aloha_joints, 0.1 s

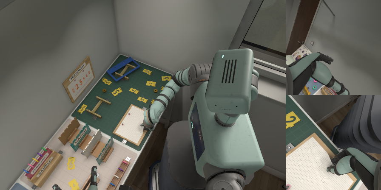R joints 5 40 -47 123 58 -114 -58, 271 -223 35, 62 -34 -71, -63 33 -70, 0, tips 13 33 105, 20 43 106, 5 43 106. L joints 74 100 -40 128 -120 45 -63, 452 202 627, 44 -85 -28, -89 -45 -1, 81, tips 13 10 103, 18 -89 104, 3 -89 105. Torso joints 360. Base. Camera 286 329 1196, -1 -55 -83, -100 2 0
[1.292, 1.739, -0.698, 2.232, -2.088, 0.779, -1.105, 1.00, 0.013, 0.010, 0.103, 0.018, -0.089, 0.104, 0.003, -0.089, 0.105, 0.086, 0.690, -0.812, 2.143, 1.018, -1.989, -1.015, 0.00, 0.013, 0.033, 0.105, 0.020, 0.043, 0.106, 0.005, 0.043, 0.106, 0.360, 0.000, 0.000, 0.000]

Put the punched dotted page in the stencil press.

[1.293, 1.739, -0.698, 2.232, -2.088, 0.779, -1.105, 1.00, 0.013, 0.010, 0.103, 0.018, -0.089, 0.104, 0.003, -0.089, 0.105, 0.086, 0.690, -0.811, 2.143, 1.018, -1.988, -1.016, 0.00, 0.013, 0.032, 0.105, 0.020, 0.044, 0.106, 0.005, 0.044, 0.106, 0.360, 0.000, 0.000, 0.000]
